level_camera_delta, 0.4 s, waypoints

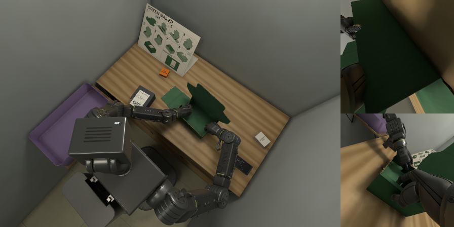R 238 1153 273, -10 99 12, -65 -15 75, 3, tips 12 29 104, 21 44 103, 4 45 103, -9 36 48, -18 34 44. L 126 1168 441, 30 47 83, -93 -4 36, 0, tips 10 -32 103, 15 -42 104, 5 -42 105, -8 -36 47, -18 -35 43. Base. Camera 1223, 1 95 32, 100 -1 0

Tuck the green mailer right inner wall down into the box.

R500496501509500508497t507539475i495488493m500485491r500500500l500500499 L501505504504498495500t506472485i502513494m499513492r499500500l501501501 B500500500
